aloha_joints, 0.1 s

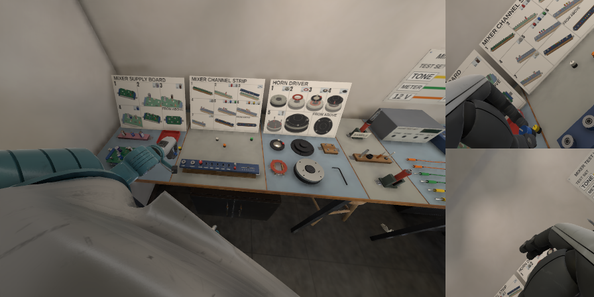R joints 10 44 20 106 121 -59 37, 438 -300 449, 0 100 10, 100 0 2, 96, tips 15 -12 123, 21 106 124, 4 106 125. L joints -38 29 22 135 0 -56 42, 304 446 129, 22 18 -96, -85 -44 -28, 2, tips 15 -35 124, 16 -60 125, 7 -45 63. Torso joints 427. Base. Head 35 50. Camera 96 44 640, 53 37 -77, 57 -82 0
[-0.671, 0.500, 0.377, 2.363, 0.000, -0.986, 0.739, 0.02, 0.015, -0.035, 0.124, 0.016, -0.060, 0.125, 0.007, -0.045, 0.063, 0.166, 0.767, 0.353, 1.848, 2.116, -1.025, 0.641, 1.00, 0.015, -0.012, 0.123, 0.021, 0.106, 0.124, 0.004, 0.106, 0.125, 0.427, 0.000, 0.000, 0.000, 0.611, 0.872]

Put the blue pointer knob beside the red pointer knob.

[-0.515, 0.724, 0.216, 2.305, 0.258, -1.050, 0.636, 0.00, 0.016, -0.044, 0.121, 0.017, -0.052, 0.122, 0.007, -0.045, 0.063, 0.166, 0.768, 0.353, 1.847, 2.116, -1.025, 0.640, 1.00, 0.015, -0.012, 0.123, 0.021, 0.106, 0.124, 0.004, 0.106, 0.125, 0.427, 0.000, 0.000, 0.000, 0.612, 0.872]
